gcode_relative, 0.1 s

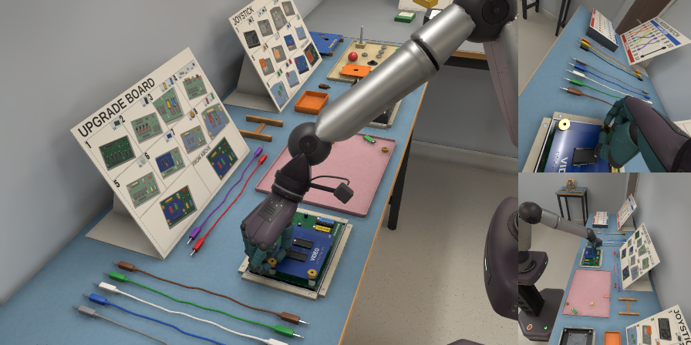R 522 257 28, 0 -2 -100, 40 92 -2, 5, tips 17 32 106, 18 61 108, 7 43 74, -10 40 66, -21 39 59. Base. Camera 276 859 693, 33 -75 -57, -92 -39 -3

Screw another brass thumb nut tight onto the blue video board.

G91 G1 X0.0 Y0.0 Z0.0 A0.1 B0.1 C10.8 S5.2
M100 (index) 1.1 -1.1 0.0
